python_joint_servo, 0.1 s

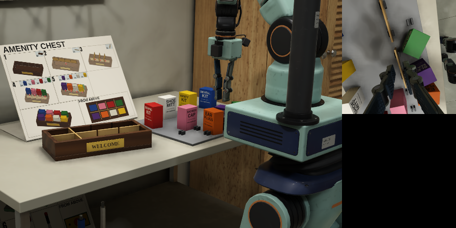R joints 5 38 -30 104 27 44 38, 461 -231 966, 1 0 -100, -100 -5 -1, 20. Torso joints 437. Base. Camera -745 1118 1389, 71 -66 -26, -68 -74 2
arm.servo_j([0.094, 0.669, -0.520, 1.822, 0.464, 0.769, 0.661])
arm.gripper.move(0.020)
torso.move(0.437)
base.move(0.000, 0.000, 0.000)

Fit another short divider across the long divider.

arm.servo_j([0.091, 0.676, -0.517, 1.825, 0.464, 0.756, 0.660])
